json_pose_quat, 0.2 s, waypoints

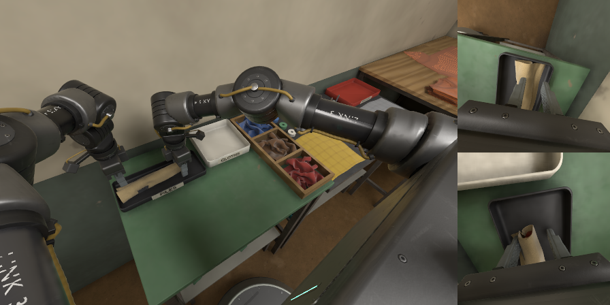R 620 14 20, 0 0 -100, -100 0 0, 50. L 650 199 69, 0 0 -100, 100 -5 0, 30. Base. Camera 161 175 615, 52 -43 -74, -60 -80 5
{"right": {"position": [0.620, 0.014, 0.020], "rotation": [0.002, 0.706, -0.708, -0.002], "gripper": 0.050}, "left": {"position": [0.650, 0.199, 0.069], "rotation": [0.002, 0.725, 0.688, 0.000], "gripper": 0.030}, "base": [0.000, 0.000, 0.000]}

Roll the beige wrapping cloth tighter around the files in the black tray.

{"right": {"position": [0.620, 0.022, 0.020], "rotation": [0.001, 0.706, -0.708, -0.002]}}
